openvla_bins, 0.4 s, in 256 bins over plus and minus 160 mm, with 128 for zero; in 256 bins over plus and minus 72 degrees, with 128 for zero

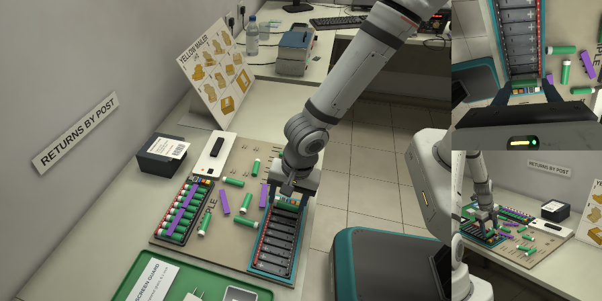R 153 130 736, -3 73 69, -94 -25 22, 64. Base. Camera 1408, -5 -75 -66

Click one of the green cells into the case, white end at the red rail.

129 131 131 128 128 128 128 128 128 128
